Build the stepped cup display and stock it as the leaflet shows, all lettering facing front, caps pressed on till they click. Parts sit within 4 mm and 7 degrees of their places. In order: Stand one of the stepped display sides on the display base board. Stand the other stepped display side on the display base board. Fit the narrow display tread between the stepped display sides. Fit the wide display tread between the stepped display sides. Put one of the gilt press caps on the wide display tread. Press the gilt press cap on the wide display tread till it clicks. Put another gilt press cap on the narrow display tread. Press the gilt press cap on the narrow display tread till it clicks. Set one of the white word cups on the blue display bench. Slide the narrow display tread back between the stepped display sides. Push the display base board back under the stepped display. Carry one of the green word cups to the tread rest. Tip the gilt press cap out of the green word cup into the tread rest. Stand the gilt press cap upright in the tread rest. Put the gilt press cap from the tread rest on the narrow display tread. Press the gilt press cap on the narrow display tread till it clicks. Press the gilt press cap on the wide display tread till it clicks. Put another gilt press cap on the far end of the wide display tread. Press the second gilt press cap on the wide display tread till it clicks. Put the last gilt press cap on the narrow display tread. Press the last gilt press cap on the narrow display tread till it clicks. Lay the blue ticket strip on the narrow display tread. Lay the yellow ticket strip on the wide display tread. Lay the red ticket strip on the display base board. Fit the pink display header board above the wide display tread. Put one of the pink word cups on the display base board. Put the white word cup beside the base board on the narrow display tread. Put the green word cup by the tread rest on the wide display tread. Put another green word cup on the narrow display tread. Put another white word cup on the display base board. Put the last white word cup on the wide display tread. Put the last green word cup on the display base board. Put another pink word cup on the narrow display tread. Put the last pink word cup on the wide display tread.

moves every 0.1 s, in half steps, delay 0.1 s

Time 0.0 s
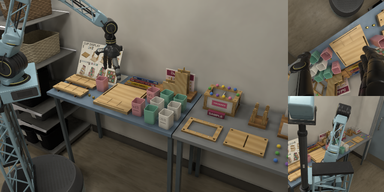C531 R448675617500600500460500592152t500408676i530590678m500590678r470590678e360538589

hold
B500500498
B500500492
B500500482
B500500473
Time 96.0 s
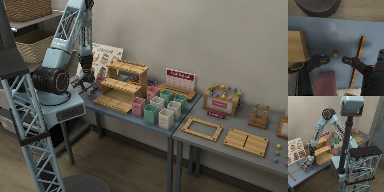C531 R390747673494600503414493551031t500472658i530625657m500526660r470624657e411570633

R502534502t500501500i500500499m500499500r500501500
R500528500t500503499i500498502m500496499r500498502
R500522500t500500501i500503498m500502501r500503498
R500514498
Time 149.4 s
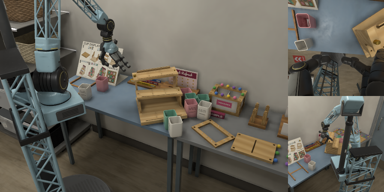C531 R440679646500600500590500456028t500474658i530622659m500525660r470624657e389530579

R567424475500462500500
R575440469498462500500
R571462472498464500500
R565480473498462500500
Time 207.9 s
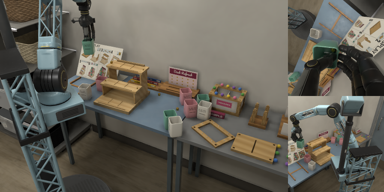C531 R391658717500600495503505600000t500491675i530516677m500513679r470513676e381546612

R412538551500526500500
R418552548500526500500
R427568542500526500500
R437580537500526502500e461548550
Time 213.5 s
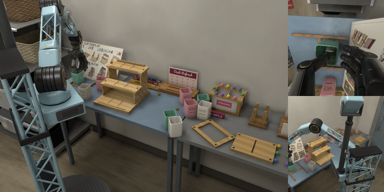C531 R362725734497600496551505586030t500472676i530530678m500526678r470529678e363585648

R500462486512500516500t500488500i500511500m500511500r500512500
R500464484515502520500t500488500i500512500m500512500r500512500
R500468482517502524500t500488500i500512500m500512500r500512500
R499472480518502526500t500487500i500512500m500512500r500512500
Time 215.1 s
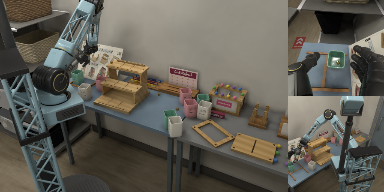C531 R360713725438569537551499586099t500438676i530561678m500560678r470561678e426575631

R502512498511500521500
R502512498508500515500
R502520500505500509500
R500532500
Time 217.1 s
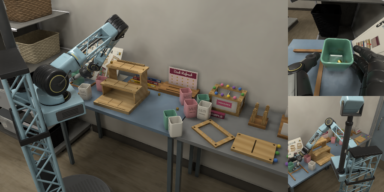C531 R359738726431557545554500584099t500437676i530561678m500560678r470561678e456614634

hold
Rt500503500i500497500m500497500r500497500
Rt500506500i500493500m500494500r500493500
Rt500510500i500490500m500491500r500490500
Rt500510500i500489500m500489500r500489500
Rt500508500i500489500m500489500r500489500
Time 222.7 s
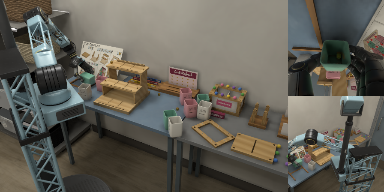C531 R376736718543587475551500586066t500453676i530542678m500542678r470542678e335601649

R502498500
hold
hold
R500502500497500494500
R500506500494500489500
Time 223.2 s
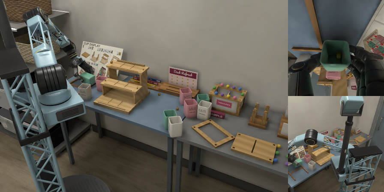C531 R377736718543587475551500586066t500453676i530542678m500542678r470542678e335601649

R498512498490500483500
R500512498489500479500
R500510498487500478500
R502508498487500476500
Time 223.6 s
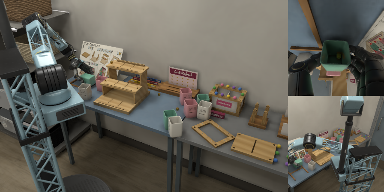C531 R377738718555577468551500586066t500453676i530542678m500542678r470542678e329613651

R504508497484500474500
R502508498484500474500
R500506500487500478500
R502502500489500481500
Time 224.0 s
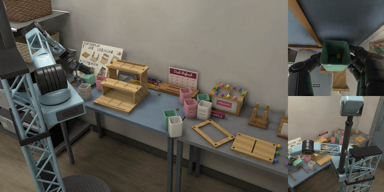C531 R377740717566565461551500586066t500453676i530542678m500542678r470542678e325624652

R500500498492498487500
R500500498495498491500
R500500500495500493500
R500500500497500494500
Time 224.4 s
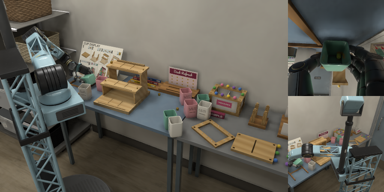C531 R378740717571557458551500586066t500453676i530542678m500542678r470542678e323632653

R500500500497500496500
hold
hold
hold
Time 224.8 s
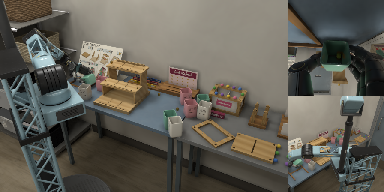C531 R378740717572554457551500586066t500453676i530542678m500542678r470542678e323635653

R498496500500500498500
R496496501497500494500
R496498501497500492500
R496500501497500494500
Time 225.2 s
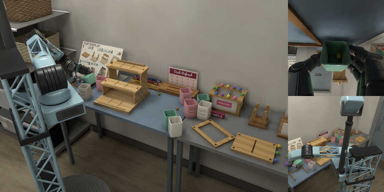C531 R377740718574552457551499586066t500453676i530542678m500542678r470542678e323637653

R498498500495500495500
hold
R500498500497500496500
hold
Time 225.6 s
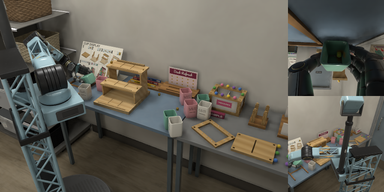C531 R377740718575549456551500586066t500453676i530542678m500542678r470542678e323640653

hold
hold
R498500500500500498500
R498498500497500496500
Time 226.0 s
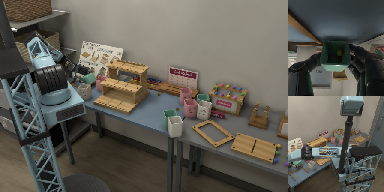C531 R377740718575548456551500586066t500453676i530542678m500542678r470542678e323641653

R498498500497500496500
R498498500497500496500
hold
hold
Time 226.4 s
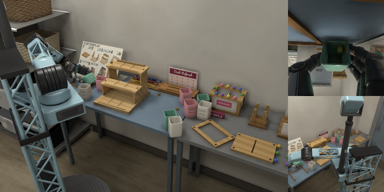C531 R376740718577546455551500586066t500453676i530542678m500542678r470542678e323643654

hold
hold
hold
hold
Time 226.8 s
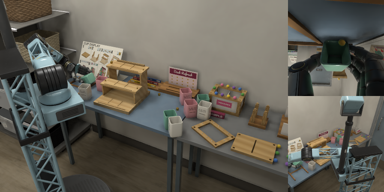C531 R376740718577546455551500586066t500453676i530542678m500542678r470542678e323643654

hold
hold
hold
hold
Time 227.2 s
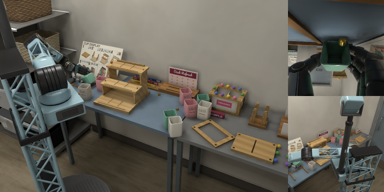C531 R376740718577546455551500586066t500453676i530542678m500542678r470542678e323643654

hold
hold
R502498498
R504498497
R506498497
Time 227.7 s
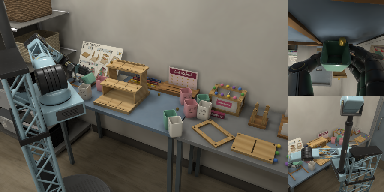C531 R376740718577546455551500586066t500453676i530542678m500542678r470542678e323643654

R505498495
R507498495
R507498495
R509498495
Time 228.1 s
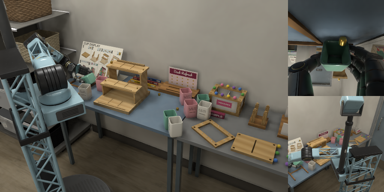C531 R378740717577546455551500586066t500453676i530542678m500542678r470542678e323642654

R507498495
R505498495
hold
hold
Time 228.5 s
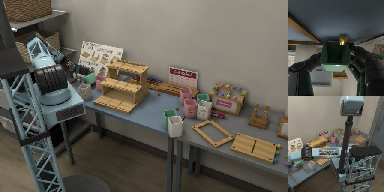C531 R379740716577546455551500586066t500453676i530542678m500542678r470542678e323641653

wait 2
R502490500
R502480498502500502500
R499468496505500507500
R497458494508500513500e490434487
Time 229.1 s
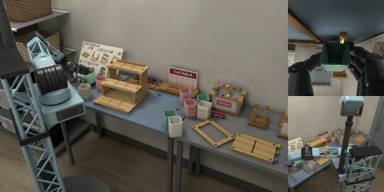C531 R380738716576546455551500586066t500453676i530542678m500542678r470542678e322639653

R499446494511500519500e489412479
R497438492513500524500t500524495m500487498r500485496e496392474
R490452497516500528500
R480476501518500530500
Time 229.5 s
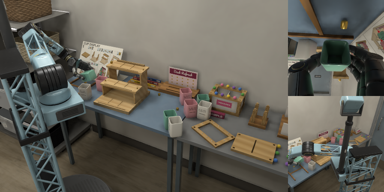C531 R379727715568561460551500586066t500453676i530542678m500542678r470542678e322616648

R474492502519500532500
R471492498519502532500
R469490492519502532500
R468492488519500532500
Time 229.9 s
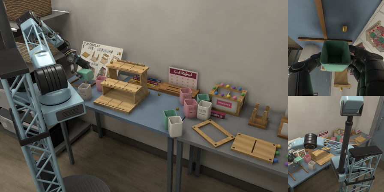C531 R374726715554578468551500586066t500453676i530542678m500542678r470542678e325603645

R463494483519500534500
R463492479519500534500
R460492477519500532500
R460494475519500532500
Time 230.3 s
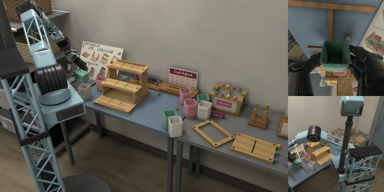C531 R365725712532593482550500586066t500453676i530542678m500542678r470542678e334583638

R458496474519502534500
R460496471519502534500
R457496470519500534500
R457496470519500532500
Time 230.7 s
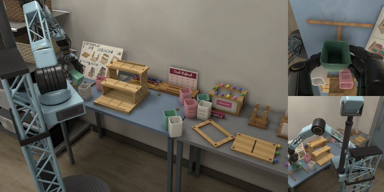C531 R355725706509599495551499586066t500453676i530542678m500542678r470542678e346570632

R460496471519500532500
R460498471517500532500
R466498474514500530500
R475500477512500525500
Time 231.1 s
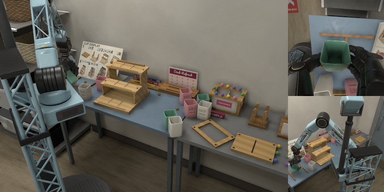C531 R347725701490599507551499586066t500453676i530542678m500542678r470542678e358563630

R481500480511500523500
R483500480511500521500
R492498483509500519500
R494500483508500517500
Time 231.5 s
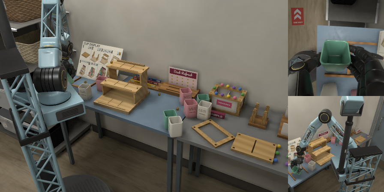C531 R342725697475596516551499586066t500453676i530542678m500542678r470542678e376560630

R496502484506500515500
R496500484506500515500
R496500484506500517500
R496500486508500517500
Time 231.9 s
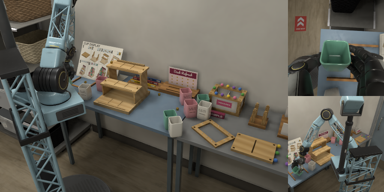C531 R340726694466592521551499586066t500453676i530542678m500542678r470542678e394562631

R496500486508500515500
R494500487508500515500
R496500486508500517500
R501500490509500519500
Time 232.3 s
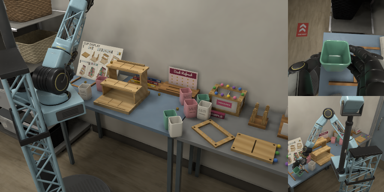C531 R339726691457586526551499586066t500453676i530542678m500542678r470542678e416570631

R500500488511500521500
R496502488511500523500
R499502490513500524500
R501502494513500524500
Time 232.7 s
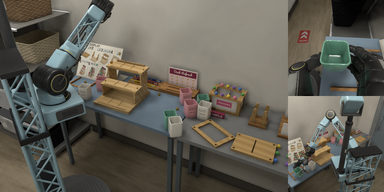C531 R338726689447578532551499586066t500453676i530542678m500542678r470542678e442585630

R501504496513500524500e619630467
R501516496513500522500e601634470
R501528496511500523500e589640469
R502532498508500517500e569624472
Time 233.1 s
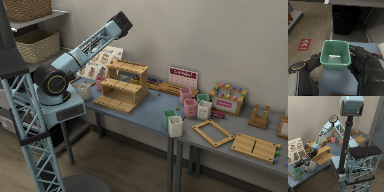C531 R338728688434564540551499586066t500453676i530542678m500542678r470542678e470617623

R502534498506500511500e546598480
R500526498e521560491
R500518498e510532497
R500510498500500502500e504512499
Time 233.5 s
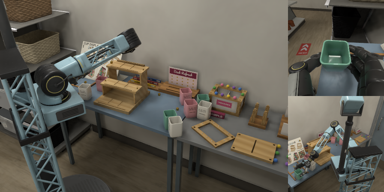C531 R338733688430558542551500586066t500453676i530542678m500542678r470542678e475630620

hold
hold
hold
R504504499
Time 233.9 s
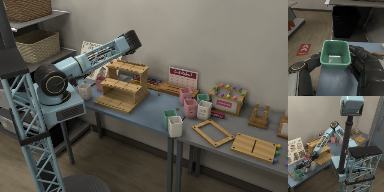C531 R338735688429557542551500586066t500453676i530542678m500542678r470542678e475632620

R508508499
R508508499
R504506499
hold
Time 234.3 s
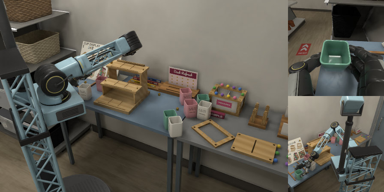C531 R339736688429557542551500586066t500452676i530542678m500542678r470542677e476634620

hold
Rt500519497i500489498m500490499r500489499
R500502500t500507500i500496500m500497500r500496500
R500500500t500499500i500501500m500501500r500501500
hold
Ri500501500m500501500r500501500
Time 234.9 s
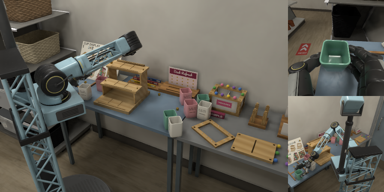C531 R339736688430557542551500586070t500450676i530543678m500543678r470543678e476633620

R500500500500500500500t500500499i500501500m500501500r500501500
Rt500498500i500503500m500503500r500503500
Rt500494500i500509500m500508500r500508500
Rt500490500i500512500m500511500r500511500
Rt500489500i500513500m500513500r500513500
Rt500493500r500509500
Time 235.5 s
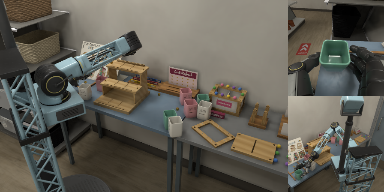C531 R339736688430557542551500586085t500443676i530552678m500552678r470552678e476633620

Rt500498500
hold
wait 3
R500472500
R500442500
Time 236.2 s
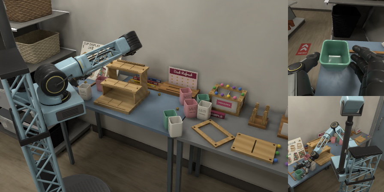C531 R339736688430557542551500586096t500439676i530558678m500558678r470558678e476633620

R502418498
R500414498
R500426500500498500500
R500446502500492500500
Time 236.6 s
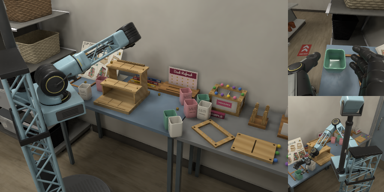C531 R339722688430558542551500586096t500439676i530558678m500558678r470558678e475618617

R500464502500484498500
R503472504499474496500
R503474506499466496500
R505474509499462496500
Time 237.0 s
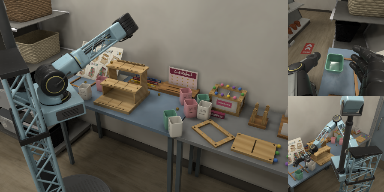C531 R339712688426559532539499592096t500439676i530559678m500559678r470558678e469603616

R508474511499462494500
R510474511499462494500
R512474512499462494500
R514478516501460494500
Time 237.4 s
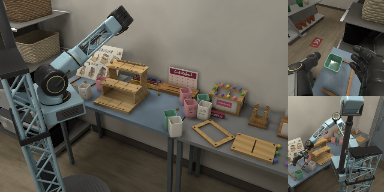C531 R341706690422562511512498599096t500439676i530559678m500559678r470558678e463596619

R515480518501460494500
R513484518501462494500
R517486520501462494500
R517488522501462494500
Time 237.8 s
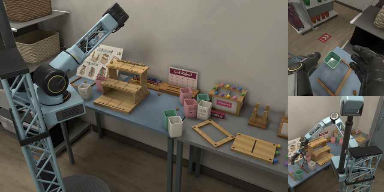C531 R344703692424565493488497599096t500439676i530559678m500559678r470558678e458595623

R517492524503460494500
R519496522503460494500
R519498522503462494500
R517498522503462495500
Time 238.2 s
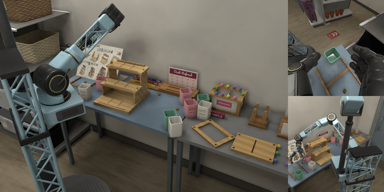C531 R348701697432568473460496592096t500439676i530559678m500559678r470558678e451597631

R517498522503462495500
R517500522503462495500
R517502522505460495500
R517504520505460495500
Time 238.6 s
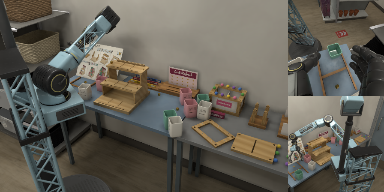C531 R352700701443571458437495577096t500439676i530559678m500559678r470558678e443602639

R517506520505462495500
R517506520505462495500
R517506520506460497500
R515506520506460497500
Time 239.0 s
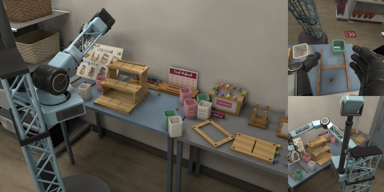C531 R357700705461575446416494554096t500439676i530559678m500559678r470558678e432608648

R517508520506460497500
R517508520506462499500
R515510518506462499500e465524523
R515512518508460499500
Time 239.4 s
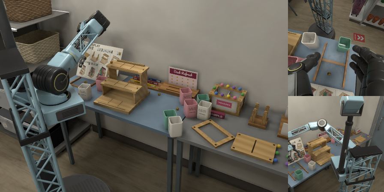C531 R361701709475577441405493531096t500439676i530559678m500559678r470558678e426611652

R515512518508460499500
R514512516506460499500
R516514516506462501500
R514516516506462501500
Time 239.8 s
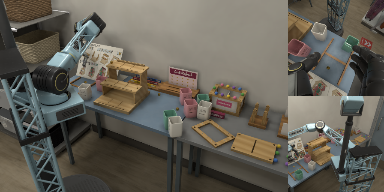C531 R365703713491580440400492503096t500439676i530559678m500559678r470558678e419615656

R514516514506462501500
R512516512506460501500
R514518514506460501500
R514520512506460501500e489508506
